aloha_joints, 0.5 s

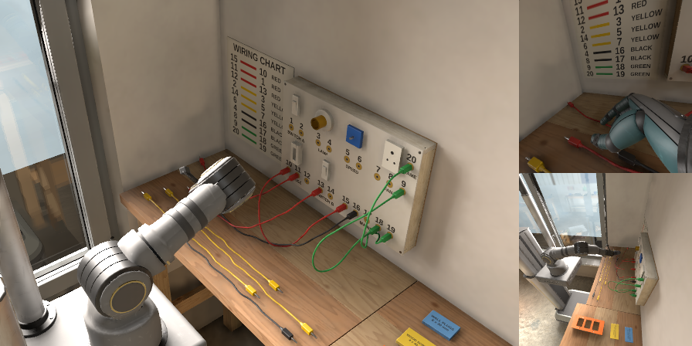R joints 3 68 47 96 4 -26 10, 508 394 69, 0 78 -63, 100 3 3, 10, tips 13 23 104, 13 55 105, 5 37 62. Torso joints 574. Base. Camera -184 -690 993, 52 64 -57, 77 -63 0
[0.049, 1.184, 0.817, 1.681, 0.065, -0.461, 0.175, 0.13, 0.013, 0.023, 0.104, 0.013, 0.055, 0.105, 0.005, 0.037, 0.062, 0.574, 0.000, 0.000, 0.000]

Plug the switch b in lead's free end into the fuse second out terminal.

[0.049, 1.316, 0.849, 1.602, -0.029, -0.456, 0.206, 0.13, 0.013, 0.023, 0.104, 0.012, 0.055, 0.105, 0.005, 0.037, 0.063, 0.574, 0.000, 0.000, 0.000]
